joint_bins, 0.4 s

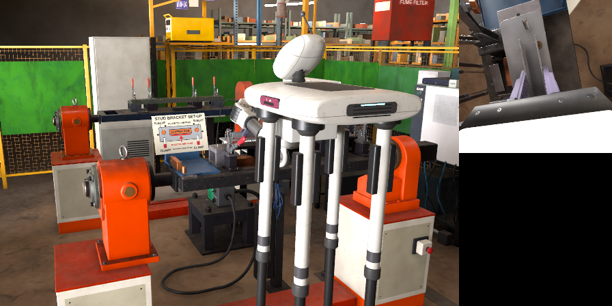R joints -17 111 97 64 90 115 -132, 842 -63 1128, -1 51 -86, 100 1 -1, 30. Torso joints 684. Base. Camera -1309 882 1602, 90 -36 -24, -37 -93 0

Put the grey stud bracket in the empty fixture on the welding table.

122 128 125 133 126 126 126 1 128 128 128 128
